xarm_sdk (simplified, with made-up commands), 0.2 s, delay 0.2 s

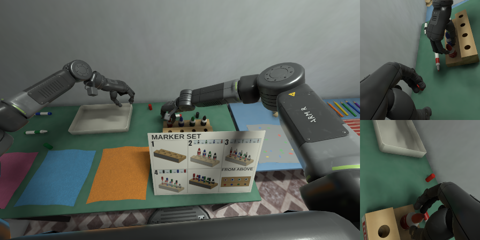R 532 20 92, 0 -1 -100, 71 70 -1, 30, tips 14 25 124, 24 69 125, 6 70 125, -10 40 66, -21 39 59. L 562 224 203, 0 0 -100, -46 89 0, 34, tips 15 -22 124, 24 -71 125, 6 -71 125, -10 -40 66, -22 -40 59. Base. Head -4 52. Camera 69 -4 679, 61 -4 -79, -7 -100 0
right.set_servo_cartesian([532.4, 20.1, 92.3, -179.6, 0.1, 134.7])
right.set_gripper_position(261)
right.move_thumb(14.4, 24.7, 124.4)
right.move_index(24.0, 68.7, 125.2)
right.move_middle(6.3, 69.7, 125.5)
right.move_ring(-10.1, 40.2, 65.9)
right.move_little(-21.5, 39.5, 59.2)
left.set_servo_cartesian([562.5, 224.2, 203.3, -179.8, 0.0, -152.4])
left.set_gripper_position(303)
left.move_thumb(14.6, -22.1, 124.4)
left.move_index(23.6, -71.1, 125.2)
left.move_middle(6.0, -71.4, 124.9)
left.move_ring(-9.9, -39.9, 65.9)
left.move_little(-21.7, -39.5, 59.4)
base.move(0.0, 0.0, 0.0)
head.move(-4.1, 51.9)

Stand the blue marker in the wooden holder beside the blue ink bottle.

right.set_servo_cartesian([533.4, 19.8, 135.5, -179.6, 0.1, 134.6])
right.set_gripper_position(263)
right.move_thumb(14.6, 24.9, 124.4)
right.move_index(23.9, 68.6, 125.2)
right.move_middle(6.3, 69.6, 125.5)
right.move_ring(-10.1, 39.9, 65.8)
right.move_little(-20.9, 39.5, 58.8)
left.set_gripper_position(306)
left.move_thumb(14.7, -22.0, 124.4)
left.move_index(23.6, -71.0, 125.1)
left.move_middle(6.0, -72.0, 124.8)
left.move_ring(-10.0, -40.2, 65.3)
left.move_little(-21.5, -39.5, 59.5)
base.move(0.0, -0.1, 0.0)
